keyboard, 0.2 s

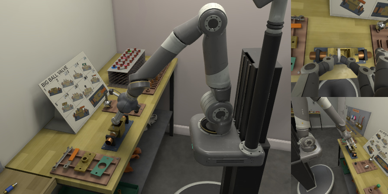R -172 815 1150, -44 86 25, 35 -9 93, 1, tips 0 -15 175, 30 104 173, 0 10 177, -30 104 173. Base. Camera 932, -2 52 85, 100 4 0

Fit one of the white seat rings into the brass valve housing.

> f1 x1
